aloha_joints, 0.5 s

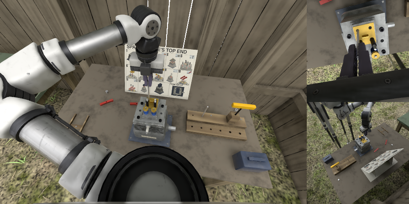R joints -68 103 74 123 70 96 130, 617 20 311, 0 0 -100, -15 -99 0, 5. Torso joints 664. Base. Head 0 54. Camera 243 0 696, 59 0 -81, 0 -100 0
[-1.179, 1.803, 1.290, 2.155, 1.218, 1.671, 2.269, 0.04, 0.664, 0.000, 0.000, 0.000, 0.000, 0.944]

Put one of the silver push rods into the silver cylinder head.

[-1.179, 1.772, 1.344, 2.181, 1.273, 1.639, 2.261, 0.04, 0.664, 0.000, 0.000, 0.000, 0.000, 0.944]
